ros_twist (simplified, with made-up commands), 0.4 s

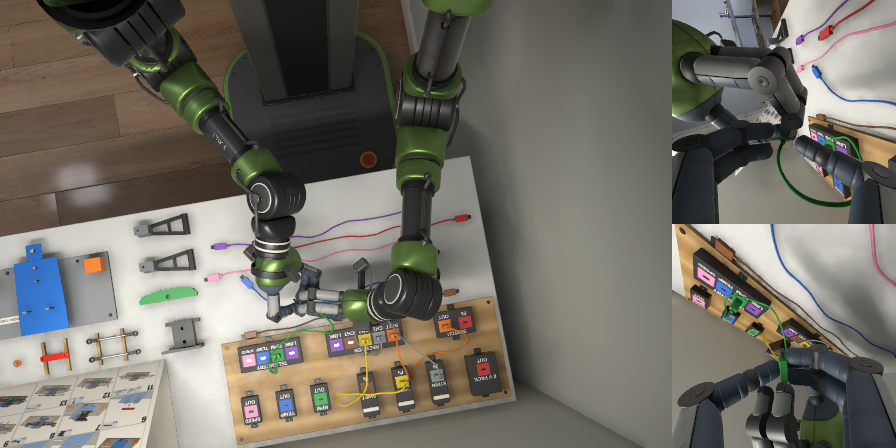R 502 -86 121, 64 24 -73, -64 70 -33, 4, tips 0 -11 128, 12 10 130, -12 10 130. L 506 -87 133, -12 -92 -36, 32 31 -90, 20, tips 0 19 130, 12 -18 131, -12 -18 131. Base. Camera 461 -22 1401, -7 2 -100, 18 98 0

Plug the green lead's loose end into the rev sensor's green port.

right_twist: {linear: {x: 0.000, y: 0.000, z: 0.000}, angular: {x: 0.00, y: 0.00, z: 0.00}}
right_gripper: {position: 0.000}
right_thumb: {thumb_x: 0.000, thumb_y: 0.000, thumb_z: 0.000}
right_index: {index_x: 0.000, index_y: 0.000, index_z: 0.000}
right_middle: {middle_x: 0.000, middle_y: 0.000, middle_z: 0.000}
left_twist: {linear: {x: 0.000, y: -0.003, z: -0.001}, angular: {x: 0.00, y: 0.00, z: 0.00}}
left_gripper: {position: 0.013}
left_thumb: {thumb_x: 0.000, thumb_y: -0.011, thumb_z: 0.000}
left_index: {index_x: 0.000, index_y: 0.012, index_z: 0.000}
left_middle: {middle_x: 0.000, middle_y: 0.012, middle_z: 0.000}
cmd_vel: {linear: {x: 0.000, y: 0.000}, angular: {z: 0.000}}
